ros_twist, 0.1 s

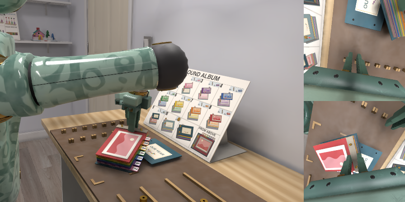R 500 -43 102, -2 12 -99, 80 60 6, 18. L 568 94 64, 1 -18 -98, -100 0 -1, 13. Camera 111 -741 401, 53 81 -25, 84 -54 5

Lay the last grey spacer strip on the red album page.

right_twist: {linear: {x: 0.075, y: -0.074, z: -0.004}, angular: {x: 0.02, y: 0.13, z: -0.64}}
right_gripper: {position: 0.013}
left_twist: {linear: {x: 0.000, y: -0.001, z: 0.000}, angular: {x: 0.00, y: 0.00, z: 0.00}}
left_gripper: {position: 0.013}
